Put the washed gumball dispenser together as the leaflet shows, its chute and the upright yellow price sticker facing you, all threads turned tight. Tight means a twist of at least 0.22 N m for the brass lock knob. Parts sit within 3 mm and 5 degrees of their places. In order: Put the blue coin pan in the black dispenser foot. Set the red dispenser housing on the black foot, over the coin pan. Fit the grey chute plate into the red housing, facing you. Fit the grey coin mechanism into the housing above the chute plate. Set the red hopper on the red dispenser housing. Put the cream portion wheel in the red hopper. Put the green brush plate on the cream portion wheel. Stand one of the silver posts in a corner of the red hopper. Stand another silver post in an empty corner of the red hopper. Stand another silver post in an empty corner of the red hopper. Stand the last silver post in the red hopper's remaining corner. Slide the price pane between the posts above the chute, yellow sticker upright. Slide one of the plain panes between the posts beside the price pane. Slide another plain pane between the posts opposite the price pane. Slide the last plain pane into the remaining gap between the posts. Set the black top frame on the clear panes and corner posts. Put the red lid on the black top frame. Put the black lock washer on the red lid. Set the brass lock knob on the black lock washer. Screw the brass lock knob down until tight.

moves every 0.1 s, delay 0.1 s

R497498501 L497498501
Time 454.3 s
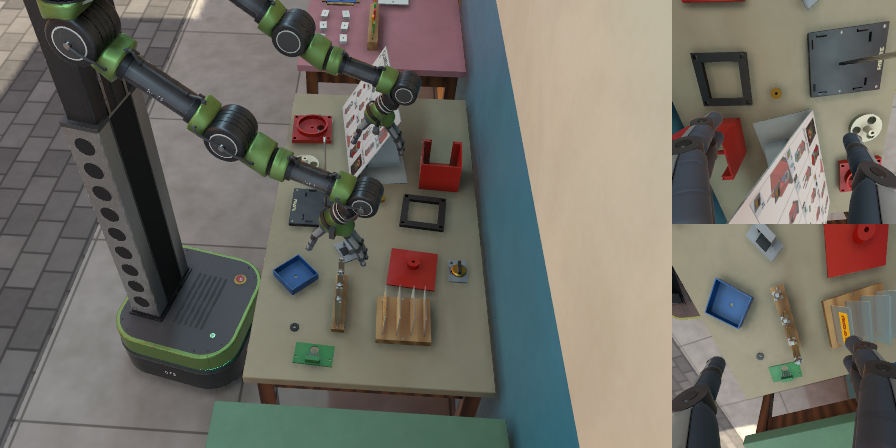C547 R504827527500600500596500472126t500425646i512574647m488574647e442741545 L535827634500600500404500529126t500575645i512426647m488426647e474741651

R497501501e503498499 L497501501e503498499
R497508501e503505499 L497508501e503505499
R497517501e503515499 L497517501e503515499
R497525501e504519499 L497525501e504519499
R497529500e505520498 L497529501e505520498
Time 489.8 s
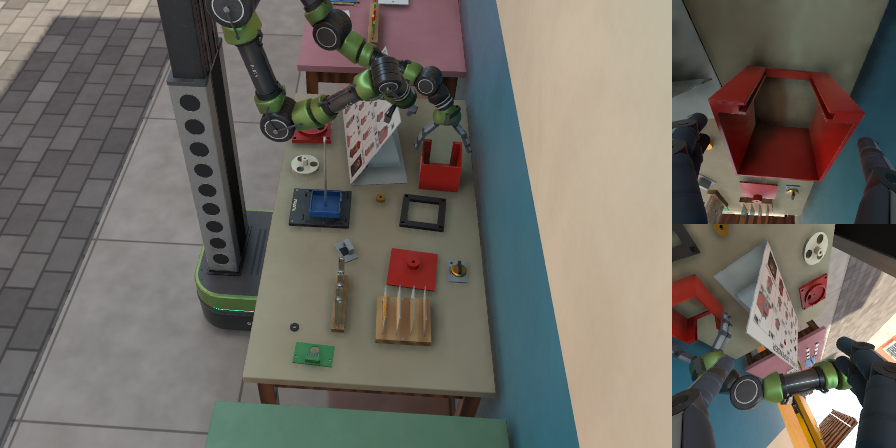C547 R543794641484573566409463520112t500435645i512564646m488564646e464792621 L591857664495596471599501486126t500587638i512414640m488414640e500777715

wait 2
Lt500490506i500509506m500509506
Lt500487507i500512507m500512507
Lt500487506i500513506m500513506
Lt500489503i500513503m500513503
Lt500494501i500511501m500511501
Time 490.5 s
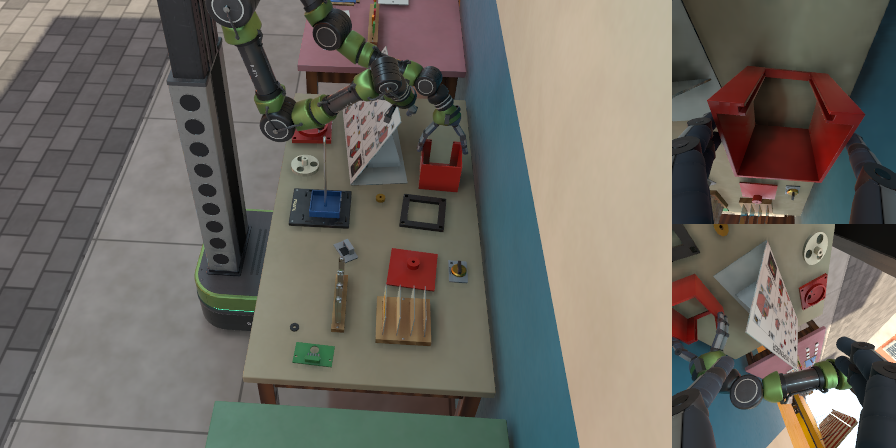C547 R543794641484573566409463520112t500435645i512564646m488564646e464792621 L591857664496596471599500486126t500575645i512426646m488426646e500777715

Lt500492503i500505502m500505502
Lt500476506i500515505m500515505
Lt500461507i500526507m500526507
Lt500458505i500533506m500532506
Lt500458504i500534505m500534505
hold
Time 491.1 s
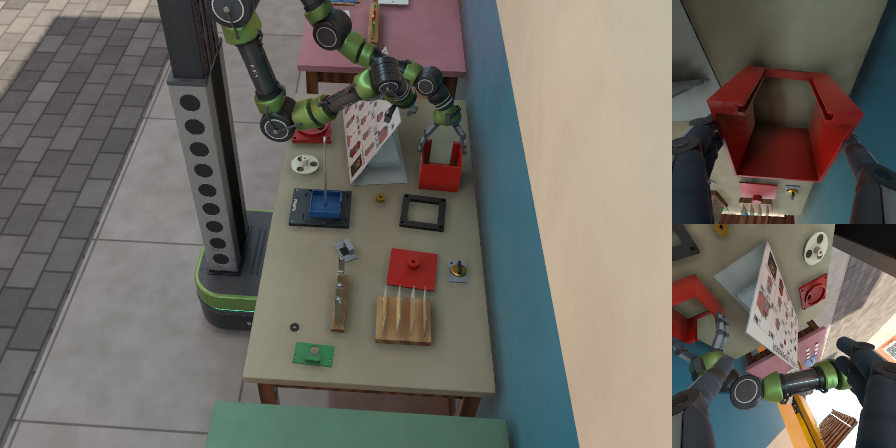C547 R543794641484573566409463520112t500435645i512564646m488564646e464792621 L592857664496596471599500486125t500571645i512429646m488429647e500777715

hold
L498494501
L498487502
L497474511
L496460522
L493450535500497500500
L491442544500494500500
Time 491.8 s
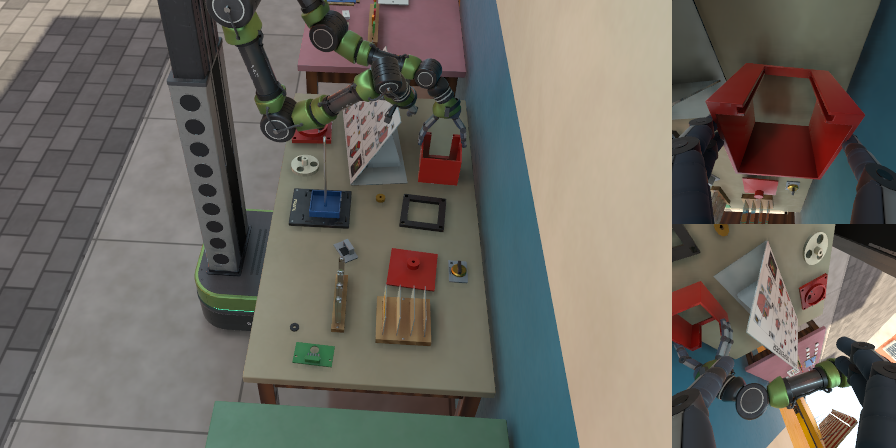C547 R543794641484573566409463520112t500435645i512564646m488564646e464792621 L591850668496596471599500487125t500571645i512429646m488429647e497780717

L489441550501488500500
L489441553501482500500
L488443554502478501500
L488444554502475501500
L488444554502474501500
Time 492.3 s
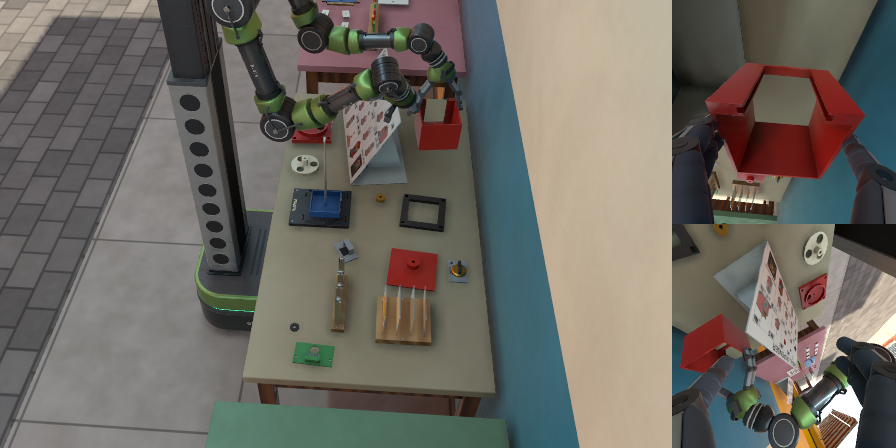C547 R543794641484573566409463520112t500435645i512564646m488564646e464792621 L587828687501596473600500506125t500571645i512429646m488429647e487786725

L488445555502472501500
L489445556502472501500
L488446556503471501500
L488446556503471501500
L488446556503471501500
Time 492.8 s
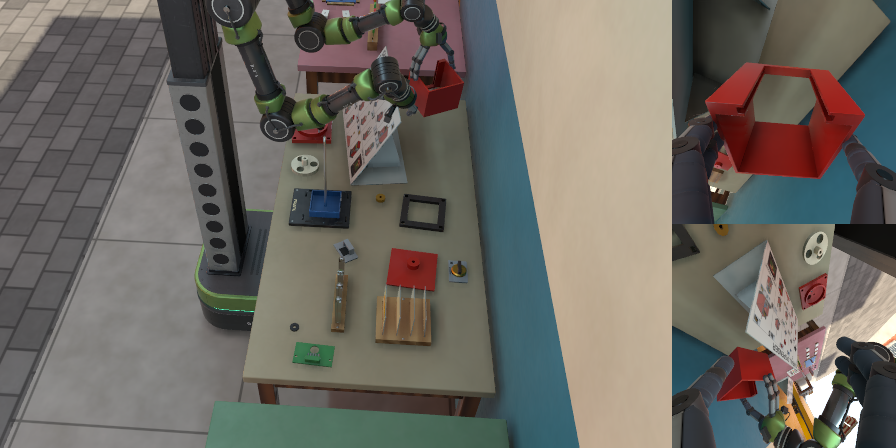C547 R543794641484573566409463520112t500435645i512564646m488564646e464792621 L583808709510597478591501542125t500571645i512429646m488429647e484788729

L488446556502472501500
L489446556502473501500
L489446556503474501500
L489447556503476501500
L489451552502480501500
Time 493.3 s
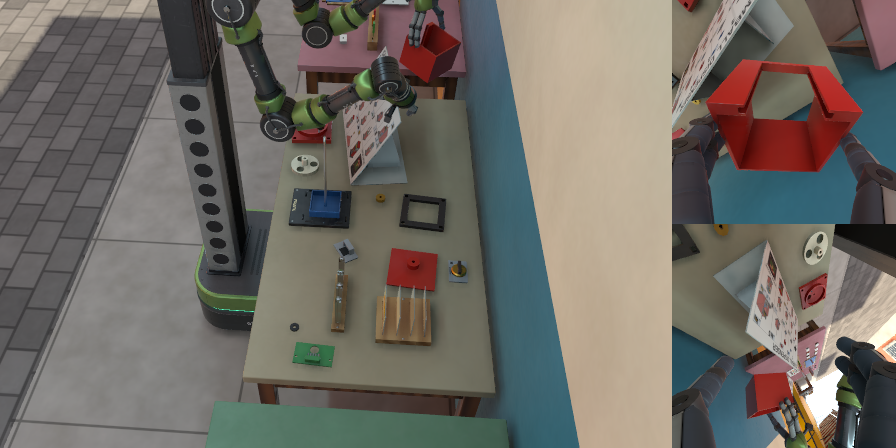C547 R543794641484573566409463520112t500435645i512564646m488564646e464792621 L579788731515598486569500572124t500570645i512429646m488430647e489786732

L490457547501486500500
L491464539501492500500
L493472531501496500500
L495479523
L496486516
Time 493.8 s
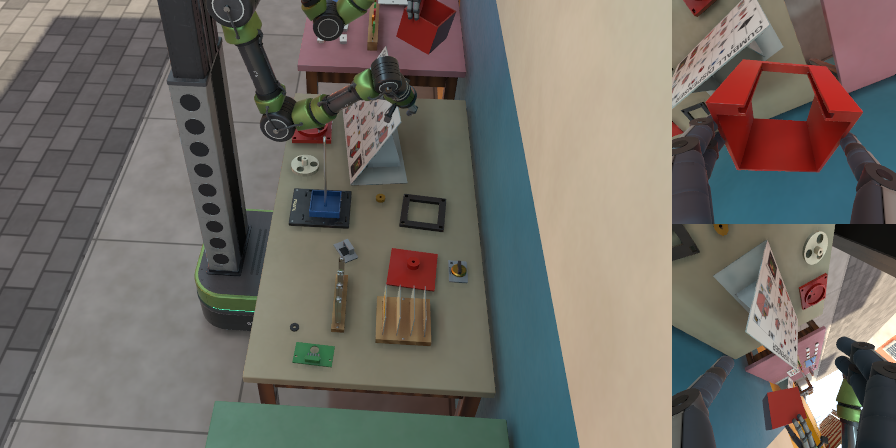C547 R543794641484574566409463520112t500435645i512564646m488564646e464792621 L576774747516598490557499582124t500570645i512429646m488430647e497782737

L497490509
hold
hold
hold
Li500534505m500532505
hold
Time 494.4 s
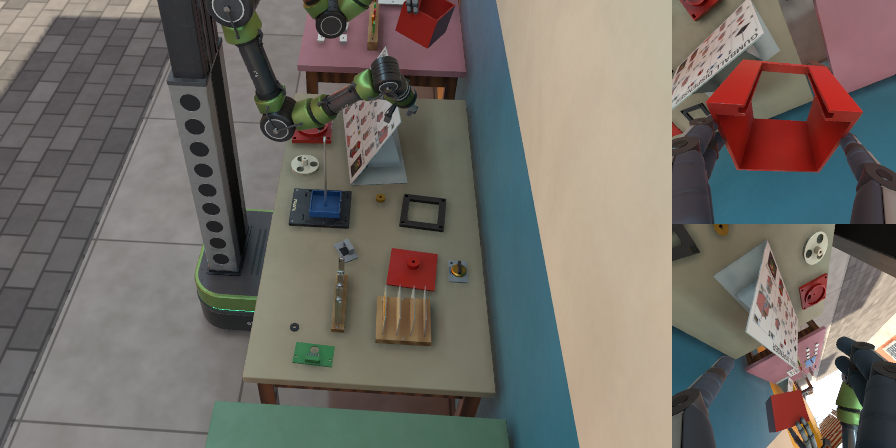C547 R543794641484574566409463520112t500435645i512564646m488564646e464792621 L576771751516598490557499582124t500570645i512429646m488430647e498781738

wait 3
L498497499
hold
hold
B500499500
B498495500
B495489500
B492482500
B489475500
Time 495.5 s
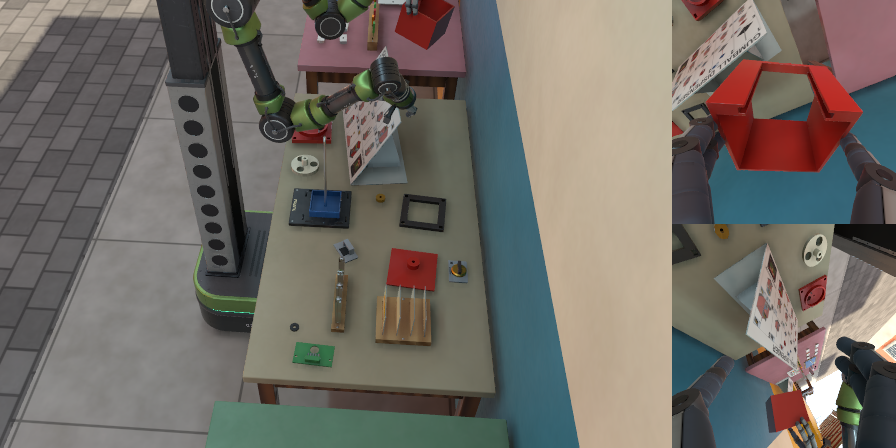C547 R542794639484574566409463520112t500435645i512564646m488564646e462792619 L574772749516598490557499582124t500570645i512429646m488430647e497781736

B487469499
L497496496 B484464499
B482459500
B480454500
B478450499
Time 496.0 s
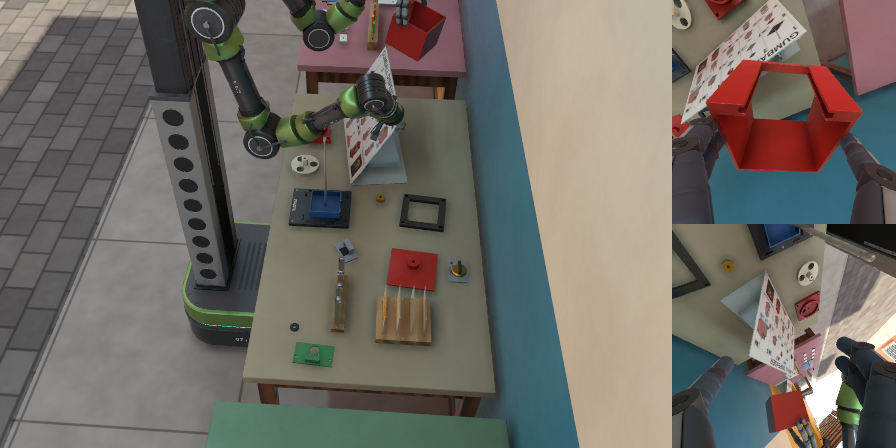C547 R532794620484574566409463520112t500435645i512564646m488564646e453792603 L565772730516598490557499582124t500570645i512429646m488430647e489781720

B476446499
B475442500
B473438500
B472436499
B471434499
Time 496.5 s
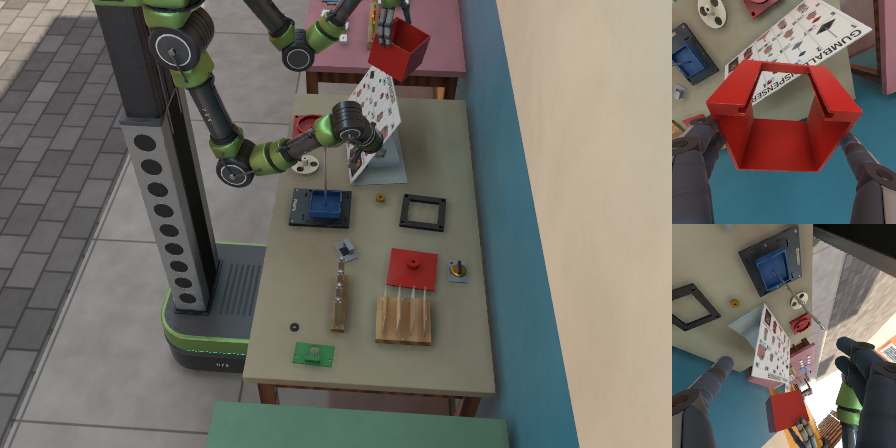C547 R516794591484574566409463520112t500435645i512564646m488564646e438792575 L549772700516598490557499582124t500570645i512429646m488430647e474781691

B471433499
Li500535505m500531504 B470432499
B470432499
B470432499
B471433500
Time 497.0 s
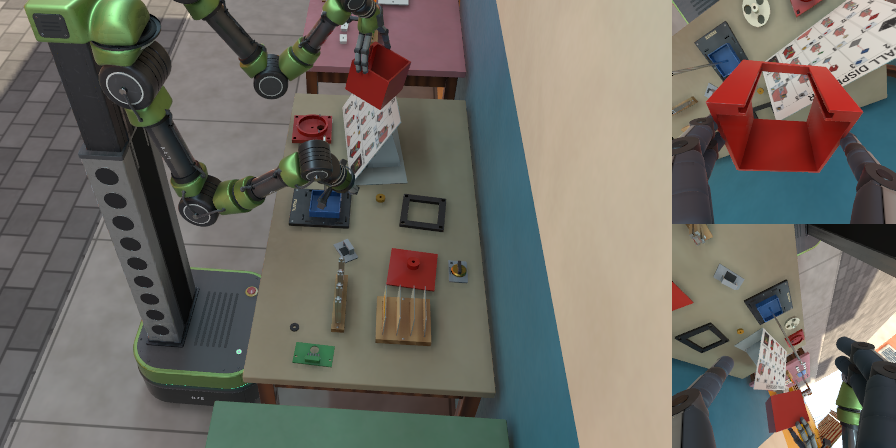C547 R497794556485574566409463520112t500435645i512564646m488564646e420792540 L530771665516598490557499582124t500570645i512429646m488430647e455781657

B472434500
B472437499
B473440499
B475443499
B477446500
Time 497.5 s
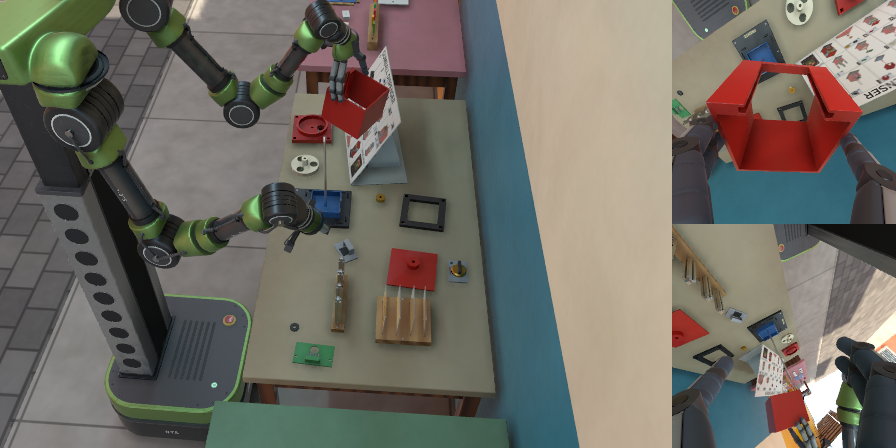C547 R480794523485573566409463521112t500435645i512564646m488564646e401792507 L513771632516598490557498582124t500570645i512429646m488430647e437781624

B479450500
B480455500
B482460499
B485466499
B488471500
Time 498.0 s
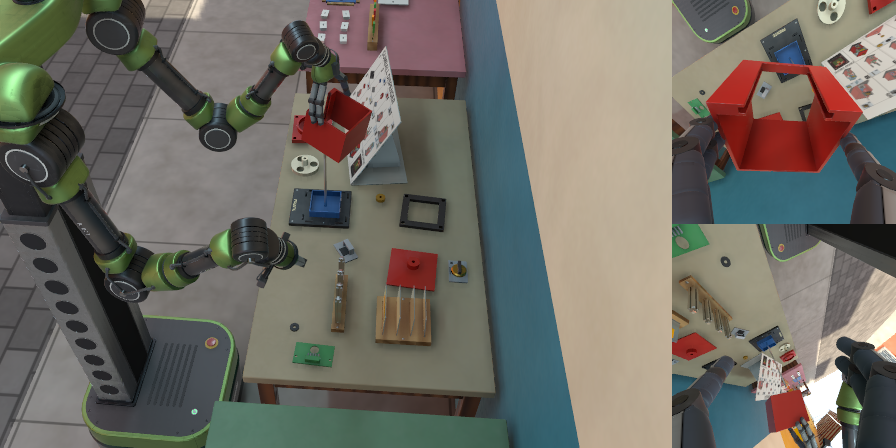C547 R467794499485573566410463521112t500435645i512564646m488564646e388792482 L500771608516598491558498582124t500570645i512429646m488430647e424781599

B490477500
B493483500
B496490500
hold
hold
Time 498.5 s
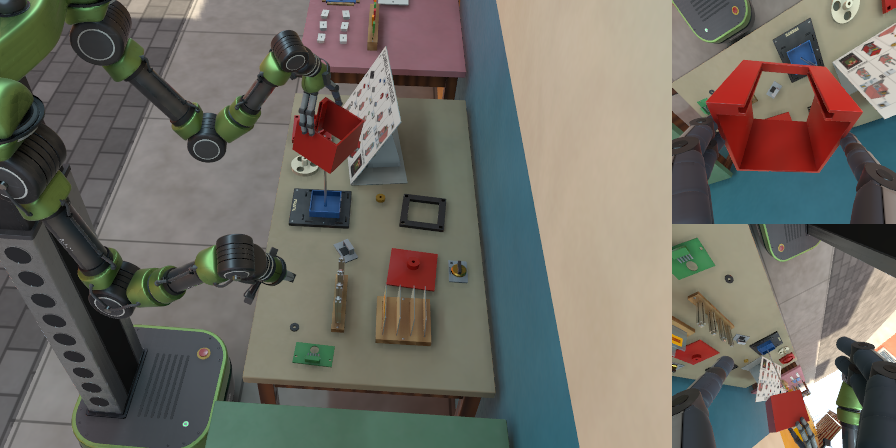C547 R462794490485573566409463521112t500435645i512564646m488564646e382792472 L495771599516598491558498582124t500570645i512429646m488430647e419781588

hold
L495497509499496498500
L492497516499491497500
L488498526498483494500
L486500534498477492500
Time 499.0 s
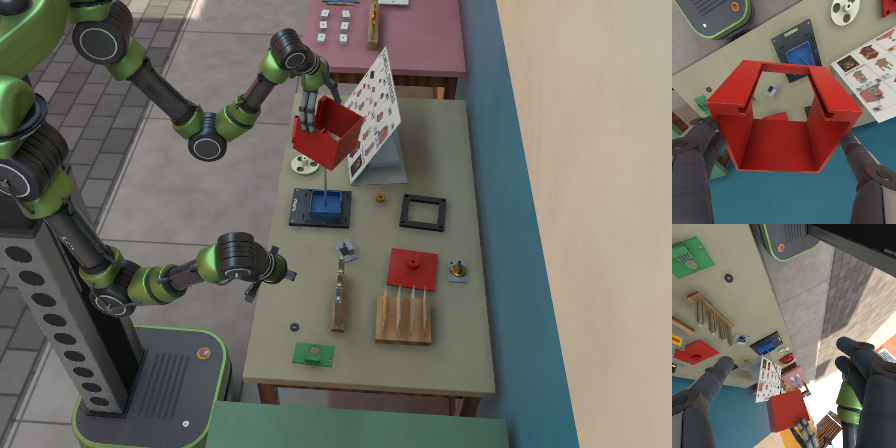C547 R462794491485574566410463521112t500435645i512564646m488564646e382792472 L495771602518598490553498585124t500570645i512429646m488430647e418781589

L485503538497473491500
L486506538498473490500
L488508533498475491500
L489509527499479492500
L491508518499484494500
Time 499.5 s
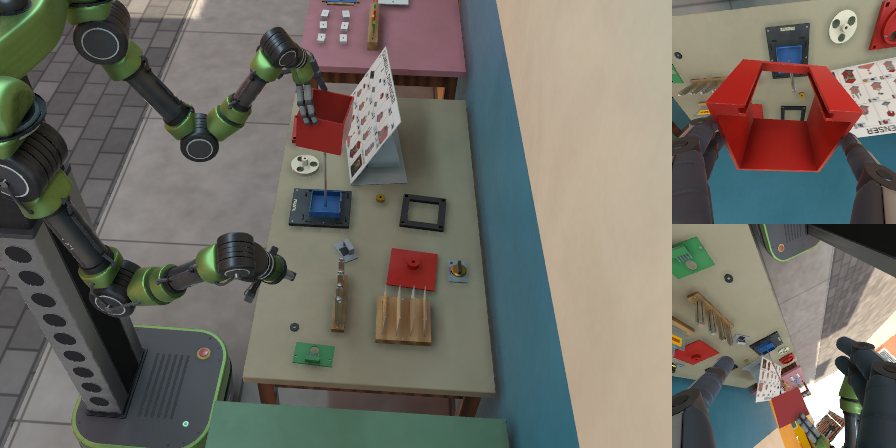C547 R462794491485574566410463521112t500435645i512564646m488564646e382792472 L490774616532595496521497598124t500570645i512429646m488430647e411785592

L493507511500489495500
L496503505500493497500
L498501502
hold
hold
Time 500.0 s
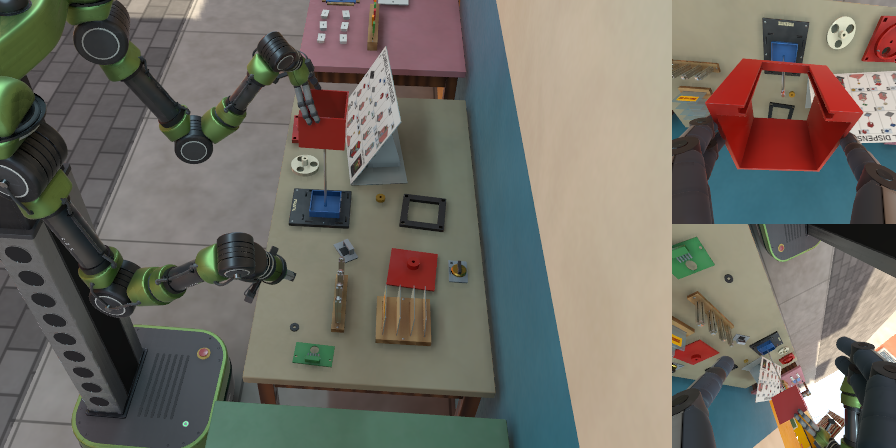C547 R462794491485574566410463521112t500435645i512564646m488564646e382792472 L489777620537593500508497600124t500570645i512429646m488430647e407787593

L498498500501500499500
hold
hold
L498497499500500499500
hold
L498501499
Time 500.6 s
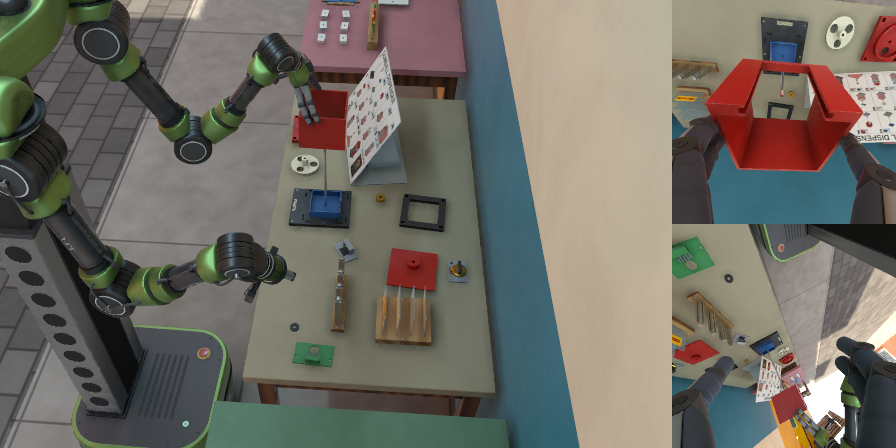C547 R462794491485574566410463521112t500435645i512564646m488564646e382792472 L489777621537593501508496600124t500570645i512429646m488430647e406787593

L498506499i500536505
L498514499
L498521499
L498532499
L498542499500500499500
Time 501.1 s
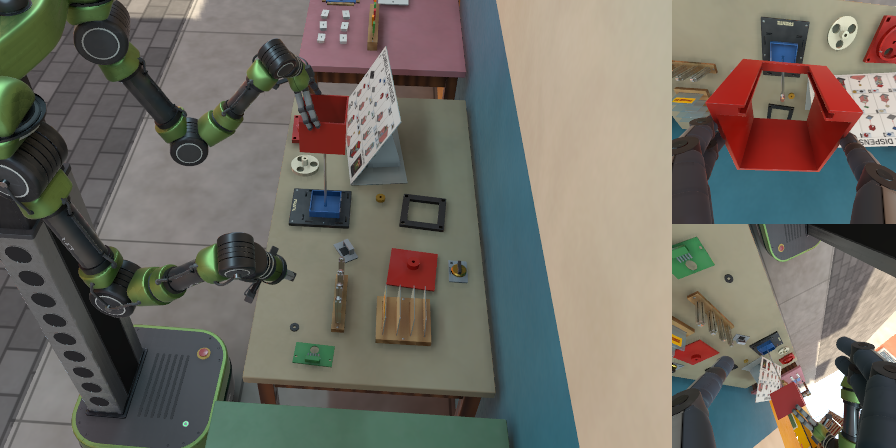C547 R462794491485574566410463521112t500435645i512564646m488564646e382792472 L489783621537593501508496600124t500570645i512429646m488430647e404788592

L498549499
L498552499
L498553499500500498500
L498554499
L497554499
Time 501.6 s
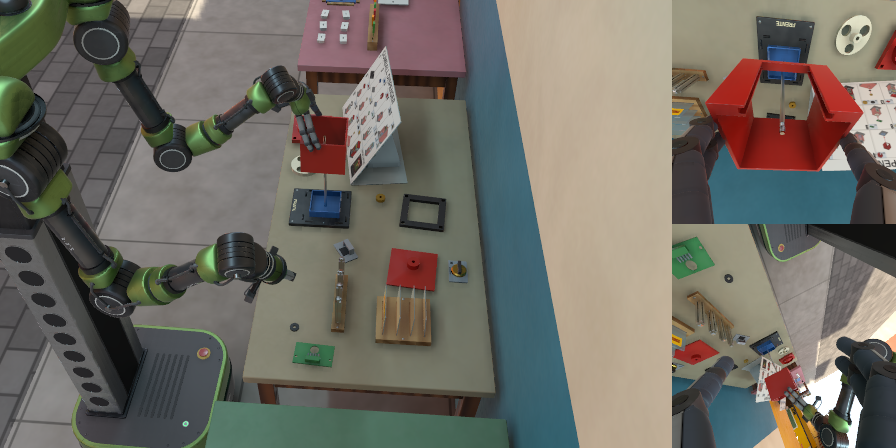C547 R462794491485574566410463521112t500435645i512564646m488564646e382792472 L489803620538593501508496600124t500570645i512429646m488430647e392792590

L497554499
L497553500
L498554500
L498554500
L498552499500500498500
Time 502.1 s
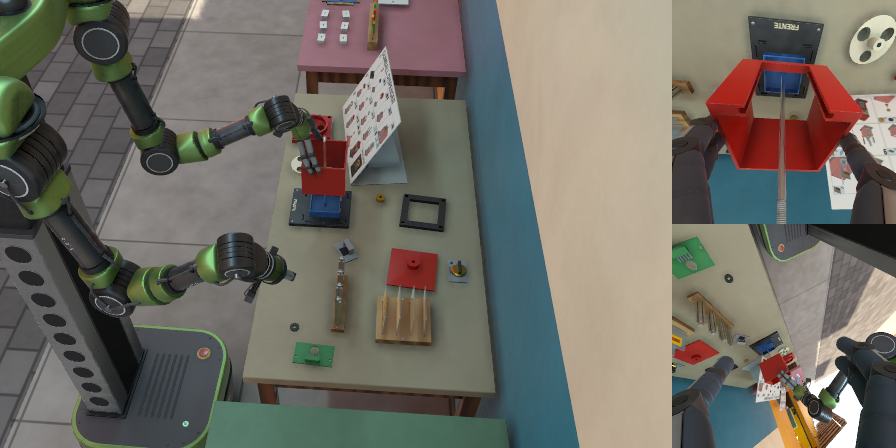C547 R462794491485574566410463521112t500435645i512564646m488564646e382792472 L489825620538592501508496600124t500570645i512429646m488430647e384794589

L498545499
L497536499
L498524499
L498515499
L499508500
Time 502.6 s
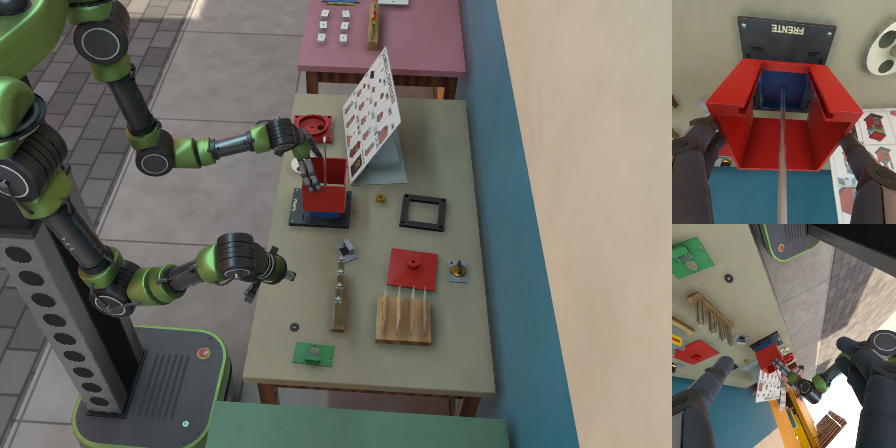C547 R462794491485574566410463521112t500435645i512564646m488564646e382792472 L489842620539592501508496600124t500570645i512429646m488430647e380794588

hold
L498500500
hold
hold
hold
